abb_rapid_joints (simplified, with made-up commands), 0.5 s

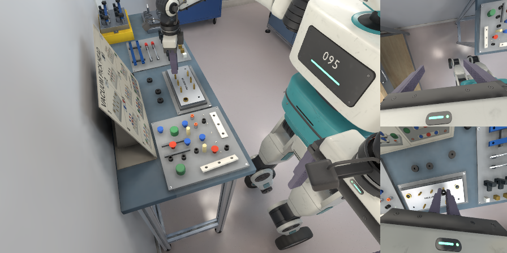R joints 105 77 -107 100 -87 87 -138, 420 -446 67, 0 0 -100, -34 -94 0, 15. L joints 143 61 -115 119 -58 99 -125, 339 275 249, 0 0 -100, 0 -100 0, 128. Torso joints 360. Base. Camera 568 323 653, -16 -60 -78, -95 30 -4
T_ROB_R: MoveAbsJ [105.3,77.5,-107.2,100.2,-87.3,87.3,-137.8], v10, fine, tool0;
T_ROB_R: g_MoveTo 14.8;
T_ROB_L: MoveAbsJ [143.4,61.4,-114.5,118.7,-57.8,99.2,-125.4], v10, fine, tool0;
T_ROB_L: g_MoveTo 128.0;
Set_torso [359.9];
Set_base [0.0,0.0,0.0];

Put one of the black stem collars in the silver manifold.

T_ROB_R: MoveAbsJ [104.4,77.3,-107.5,100.0,-87.7,86.1,-137.8], v20, fine, tool0;
T_ROB_R: g_MoveTo 8.9;
Set_base [-0.2,0.0,0.0];
